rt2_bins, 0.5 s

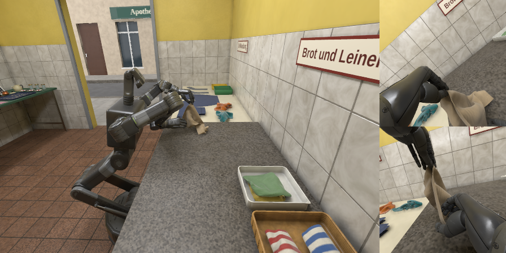R 387 162 51, 53 69 -50, 85 -36 40, 27, tips 15 25 124, 21 67 125, 4 67 125, -12 67 122, -28 68 109. L 461 170 204, 49 -10 -87, -85 18 -50, 0, tips 15 -42 125, 22 -51 126, 6 -47 126, -12 -47 122, -28 -48 109. Base. Camera 421 -1137 604, 1 91 -41, 100 -3 -3

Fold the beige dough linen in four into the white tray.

0 128 128 128 128 128 128 226 128 133 128 128 122 128 128 122 128 128 122 128 128 121 128 128 128 128 128 128 128 254 128 128 128 128 128 128 128 128 128 128 128 128 128 128 128 128 128 128
